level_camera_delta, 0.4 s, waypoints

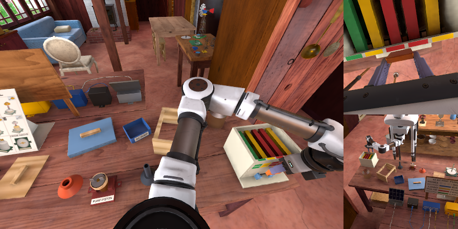R 385 471 205, -3 98 21, 99 0 14, 52. Base. Camera 599, 0 70 71, 100 0 0

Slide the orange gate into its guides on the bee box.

R499517509500500500494 B500500500
